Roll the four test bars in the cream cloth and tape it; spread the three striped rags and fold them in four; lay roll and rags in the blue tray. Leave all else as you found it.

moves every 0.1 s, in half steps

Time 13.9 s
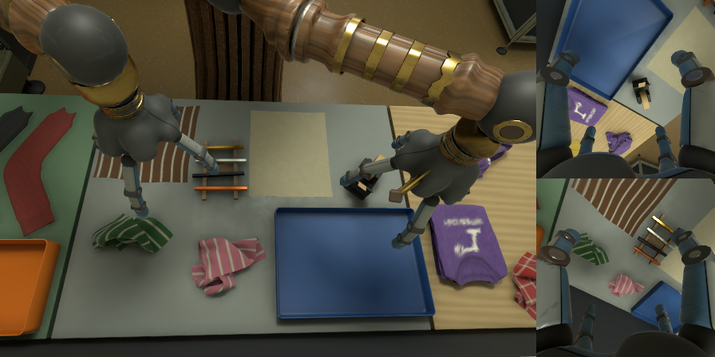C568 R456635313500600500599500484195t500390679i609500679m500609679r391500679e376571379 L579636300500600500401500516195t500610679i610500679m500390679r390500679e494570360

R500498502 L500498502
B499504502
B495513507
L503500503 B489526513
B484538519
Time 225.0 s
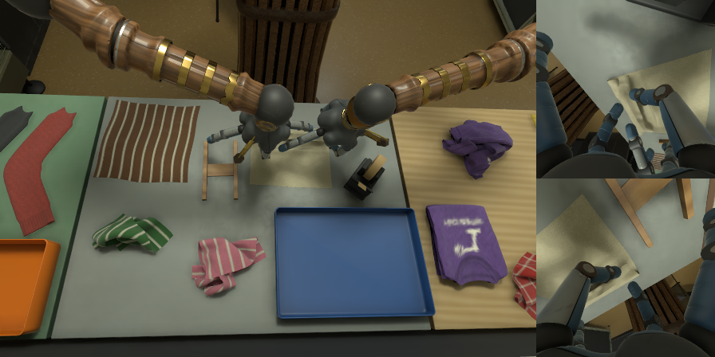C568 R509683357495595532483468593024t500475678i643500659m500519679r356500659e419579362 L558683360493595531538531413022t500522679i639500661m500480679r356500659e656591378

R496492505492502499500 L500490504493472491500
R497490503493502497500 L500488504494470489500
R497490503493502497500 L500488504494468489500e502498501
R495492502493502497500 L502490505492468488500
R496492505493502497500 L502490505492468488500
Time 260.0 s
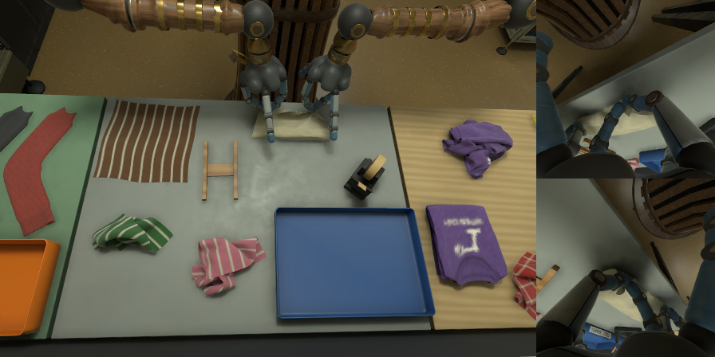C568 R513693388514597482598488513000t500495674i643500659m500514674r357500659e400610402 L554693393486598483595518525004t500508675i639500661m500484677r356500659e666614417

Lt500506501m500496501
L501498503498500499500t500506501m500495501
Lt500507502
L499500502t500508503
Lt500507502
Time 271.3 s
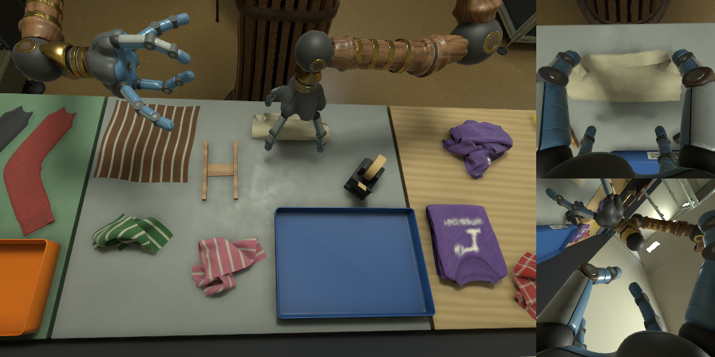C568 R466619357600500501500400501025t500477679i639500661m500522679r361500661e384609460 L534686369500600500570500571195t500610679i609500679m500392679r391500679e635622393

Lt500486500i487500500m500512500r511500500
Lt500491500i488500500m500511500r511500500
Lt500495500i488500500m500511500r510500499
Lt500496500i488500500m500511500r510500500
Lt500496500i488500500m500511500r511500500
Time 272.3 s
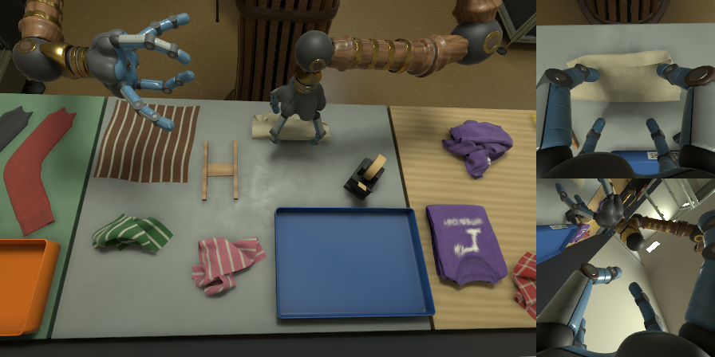C568 R466619357600500501500400501025t500477679i639500661m500522679r361500661e384609460 L534686369500600500570500571136t500582679i571500679m500426679r425500679e635622393

Lt500491500i488500500m500512500r512500500
Lt500491500i488500500m500512500r512500500
Lt500490500i495500500m500511500r512500500
Lt500489500i495500500m500505500r505500500
Lt500488500i497500500m500504500r506500500
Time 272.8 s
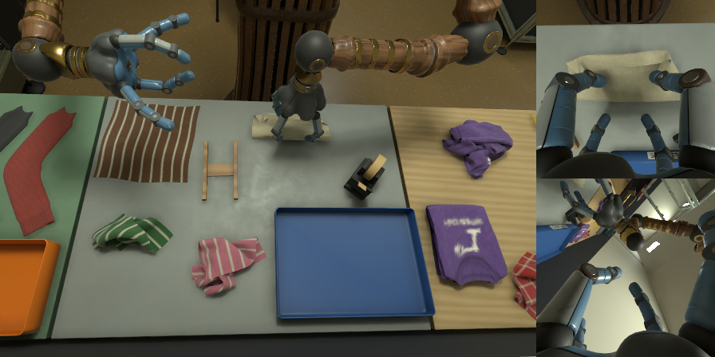C568 R466619357600500501500400501025t500477679i639500661m500522679r361500661e384609460 L534686369500600500570500571104t500566679i558500679m500443679r441500679e635622393

Lt500493500i499500500m500501500r501500500
Lt500497499i493500498m500508498r509500498
Lt500498500i499500500m500502500r502500500
Lt500498500i498500500m500502500r502500500
Lt500492498i492500498m500508498r508500498
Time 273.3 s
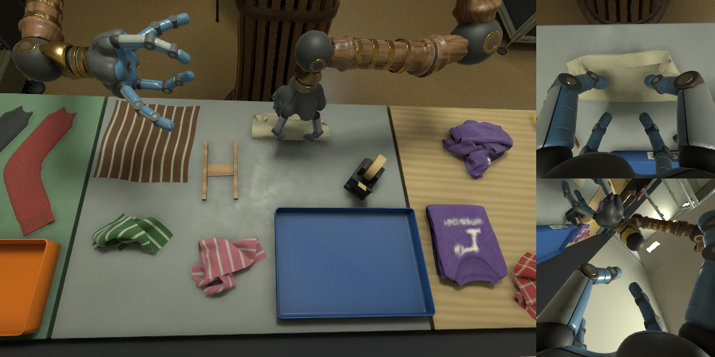C568 R466619357600500500500400501025t500477679i639500661m500522679r361500661e384609460 L534686369500600500570500571092t500558679i554500679m500447679r446500679e635622393

Lt500497500i501500500m500499500r499500500
hold
hold
hold
L501500503
L501502503m500499500
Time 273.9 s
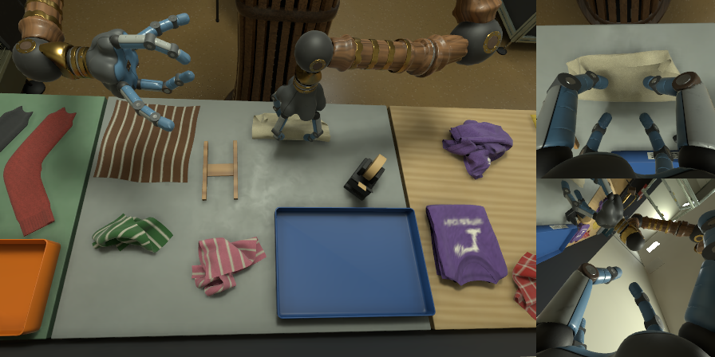C568 R466619357600500500500400501025t500477679i639500661m500522679r361500661e384609460 L534686369500600500570500571089t500555679i554500678m500446679r445500679e635622393

hold
L504500502
L504500502
L502502501
hold
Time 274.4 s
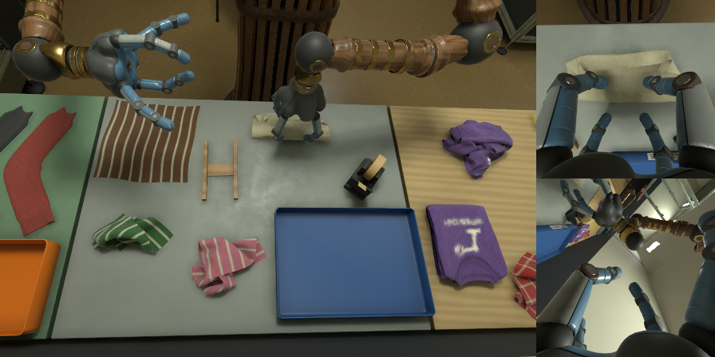C568 R466619357600500500500400501025t500477679i639500661m500522679r361500661e384609460 L534687369500600500570500571090t500555679i554500678m500445679r445500679e635622393

L502502501
L502502501
hold
L501502503
hold
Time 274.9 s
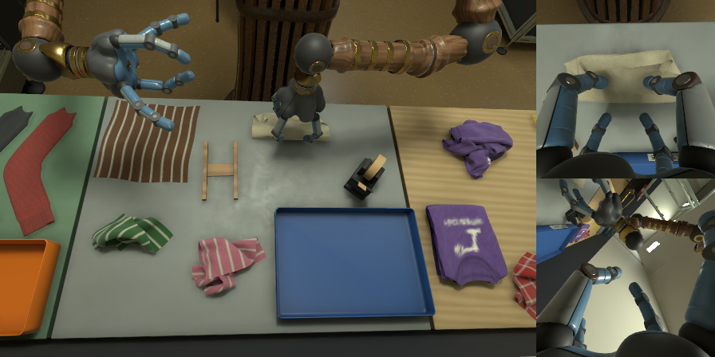C568 R466619357600500500500400501025t500477679i639500661m500522679r361500661e384609460 L534687369500600500570500571090t500555679i554500678m500445679r445500679e635622393

L502502501
L502504501
hold
L502502501
L502502501
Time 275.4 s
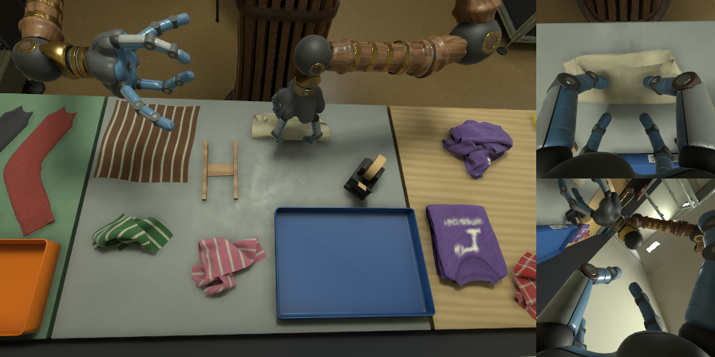C568 R466619357600500500500400501025t500477679i639500661m500522679r361500661e384609460 L534688369501600500570500571090t500555679i554500678m500445679r445500679e635623394

L503504503
hold
L502502501
L502504501
L501506503
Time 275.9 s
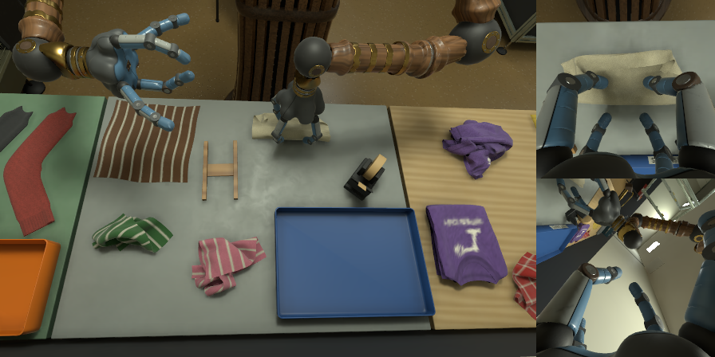C568 R466619357600500500500400501025t500477679i639500661m500522679r361500661e384609460 L534690369500600500570500571090t500555679i554500678m500445679r445500679e635623394

L501506503
L502506501
L502508501
L502508501
L502508501
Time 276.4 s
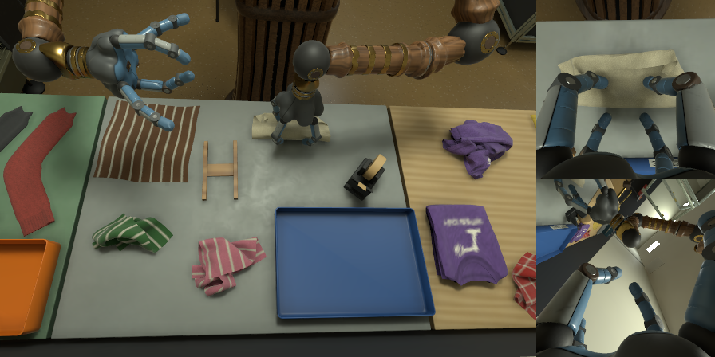C568 R466619357600500500500400501025t500477679i639500661m500522679r361500661e384609460 L534692369501600500570500571090t500555679i554500678m500445679r445500679e635623394

L502508501
L501506503
L501506503
L501506503
L501508503
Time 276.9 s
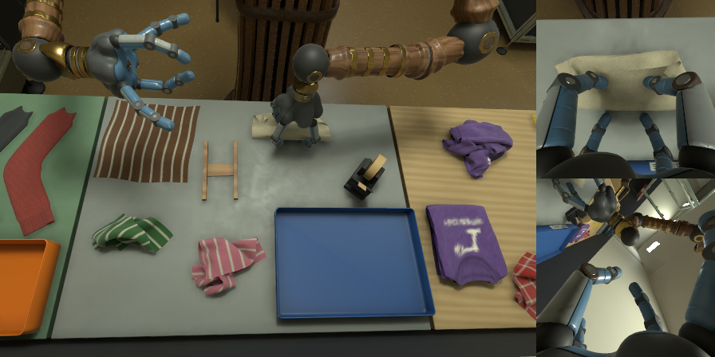C568 R466619357600500500500400501025t500477679i639500661m500522679r361500661e384609460 L534694369500600500570500571090t500555679i554500678m500445679r445500679e635624395

L501508503
L502508501
L502506501
L501506503
L501504503
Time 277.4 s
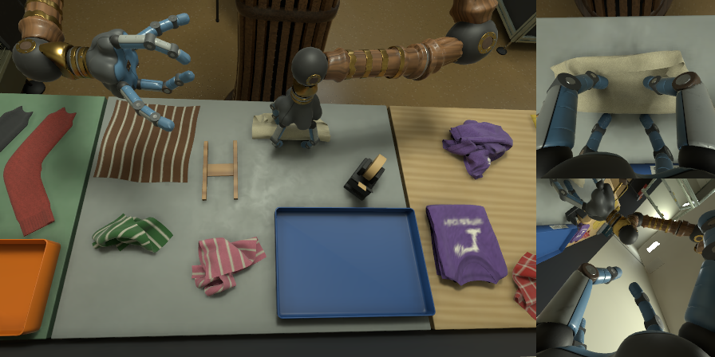C568 R466619357600500500500400501025t500477679i639500661m500522679r361500661e384609460 L534696369501600500570499571090t500555679i554500678m500445679r445500679e635624395

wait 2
Lt500498500i499500500m500501500r501500500
L503500503t500495500i496500500m500505500r505500500
hold
L501500503t500495500i496500500m500505500r505500500
Lt500495500i496500500m500504500r505500500
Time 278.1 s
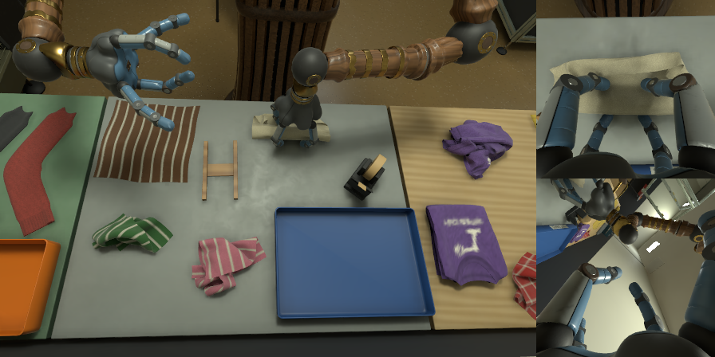C568 R466619357600500501500400501025t500477679i639500661m500522679r361500661e384609460 L534697369500600500570500571078t500549679i550500678m500451679r451500679e635624396

Lt500495500i496500500m500504500r505500500
Lt500495500i496500500m500504500r505500500
Lt500495500i496500500m500504500r505500500
Lt500495500i496500500m500504500r505500500
Lt500495500i496500500m500504500r505500500
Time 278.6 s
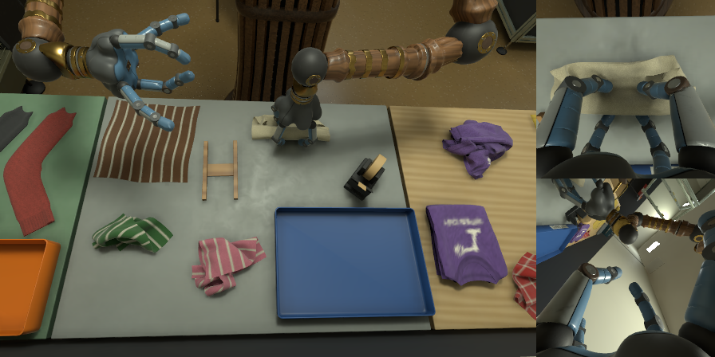C568 R466619357600500500500400501025t500477679i639500661m500522679r361500661e384609460 L534697369500600500570500571066t500541679i545500678m500456679r458500679e635624396

Lt500495500i496500500m500504500r505500500
Lt500495500i496500500m500504500r505500500
Lt500495500i496500500m500504500r505500500
Lt500495500i496500500m500504500r505500500
Lt500495500i496500500m500504500r505500500
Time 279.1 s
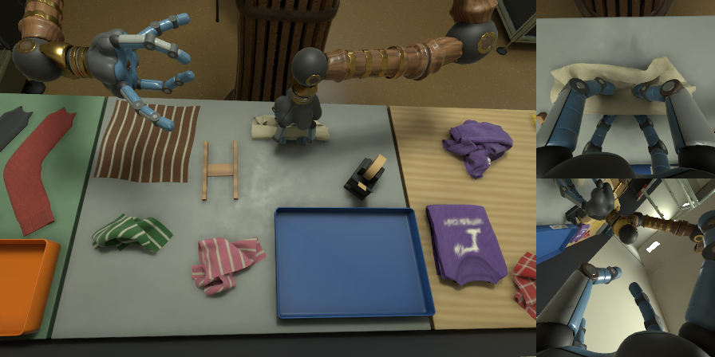C568 R466619357600500501500400501025t500477679i639500661m500522679r361500661e384609460 L534697369500600500570500571051t500533679i538500678m500462679r465500679e635624396

Lt500495500i496500500m500504500r505500500
Lt500495500i496500500m500504500r505500500
Lt500495500i496500500m500505500r505500500
Lt500494499i496500500m500505500r506501499
Lt500493499i496500500m500505500r507501499
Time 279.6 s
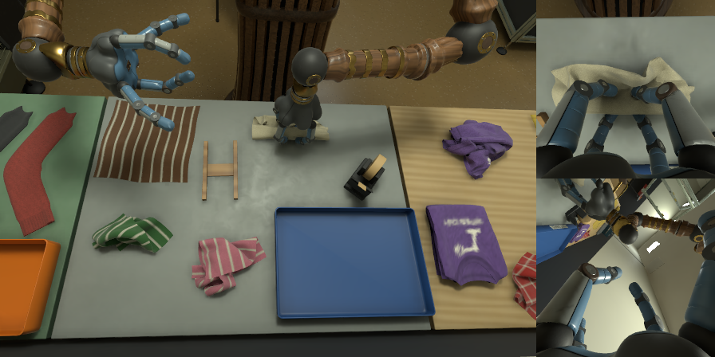C568 R466619357600500501500400501025t500477679i639500661m500522679r361500661e384609460 L534697369501600500570500571041t500528680i533500679m500468679r469498680e635624395

Lt500498499i496500500m500505500r508502499
Li495500500m500506500r503502499
Li495500500m501507499
Li494500500m501507499
Li494499500m501505499
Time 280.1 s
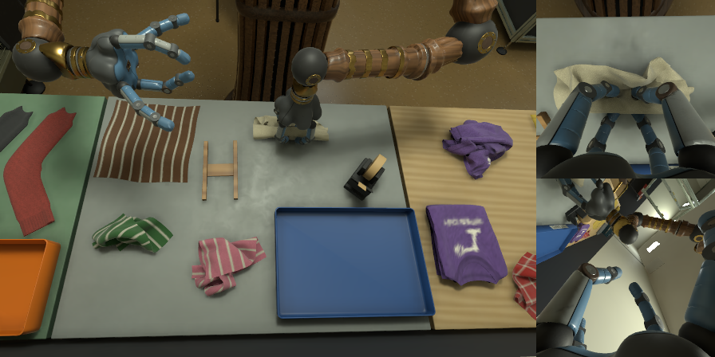C568 R466619357600500500500400501025t500477679i639500661m500522679r361500661e384609460 L534697369500600500570500571037t500528680i529501680m498472680r470498680e635624395

Li493499499m502502499
Li492498499
Lt500496498i493498497m502507497r506502497
Lt500493497i489498494m502512495r511502495
Lt500492497i488498494m502514495r512502495
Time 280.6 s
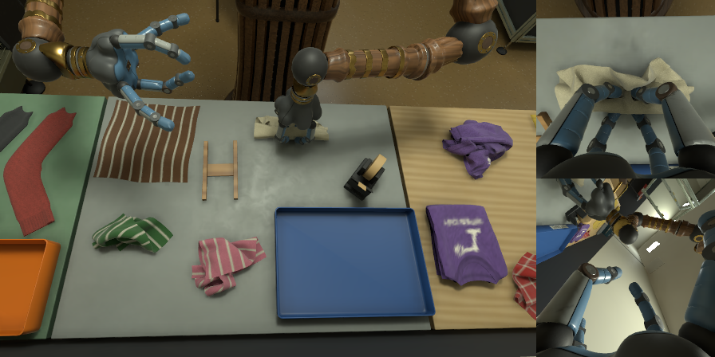C568 R466619357600500500500400501025t500477679i639500661m500522679r361500661e384609460 L534697369500600500570500571034t500527679i525503679m497473679r471498679e635624396

Lt500492496i488497494m503514494r513502494
Lt500492496i489497495m504514494r513503494
Lt500494497i492496496m504511495r510503496
Lt500496499i494496498m504509496r508503497
hold
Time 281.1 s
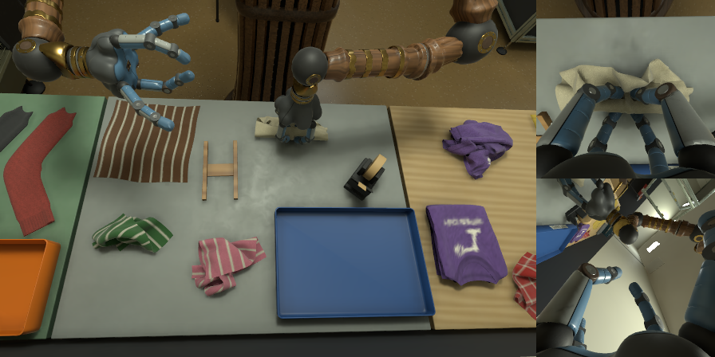C568 R466619357600500500500400501025t500477679i639500661m500522679r361500661e384609460 L534696369500600500570500571032t500526679i523504678m496474679r472496679e635624396

Lt500496498
Lt500495498i494496497r509504497
Lm504510496
hold
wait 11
Lt500498499i497496499m504506497r505504497
